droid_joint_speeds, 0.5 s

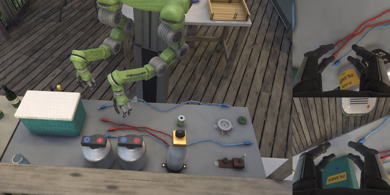R joints 6 -44 92 71 105 165 8, 396 -233 947, 0 0 -100, 0 100 0, 43, tips 18 -34 147, 18 25 147, -18 25 147, -18 -25 147. L joints -27 -27 84 55 114 138 40, 459 67 918, 15 16 -98, 32 92 20, 43, tips 18 34 147, 18 -25 147, -18 -25 147, -18 25 147. Torso joints 707. Base. Camera 1093 540 2033, -56 -28 -78, -44 90 -1

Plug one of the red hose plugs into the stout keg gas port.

[0.00, -0.01, 0.00, 0.01, 0.00, 0.00, 0.00, 0.80, 0.000, 0.016, -0.003, 0.000, -0.018, -0.005, 0.000, -0.018, -0.005, 0.000, 0.018, -0.005, -0.09, 0.43, -0.37, -0.29, 0.26, -0.56, -0.57, 0.80, 0.000, -0.013, -0.004, 0.000, 0.020, -0.006, 0.000, 0.020, -0.006, 0.000, -0.020, -0.006, 0.000, 0.000, 0.000, 0.000]
